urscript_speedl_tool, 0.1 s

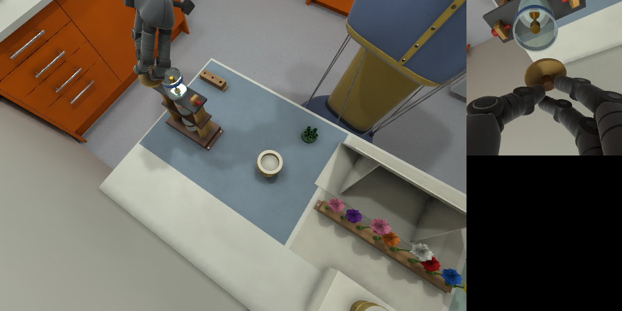R -220 409 362, -42 84 -36, 50 -12 -86, 0, tips 0 -10 176, 15 21 178, -15 3 176. Base. Camera 782, -4 94 33, 100 4 0

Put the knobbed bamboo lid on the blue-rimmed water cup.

speedl(in_tool([0.095, -0.054, -0.041, 0.04, 0.20, 0.54]), a=5)
rq_move(255)
set_thumb([0.000, 0.000, 0.000])
set_index([0.000, 0.000, 0.000])
set_middle([0.000, 0.000, 0.000])
set_base([0.000, 0.000, 0.00])
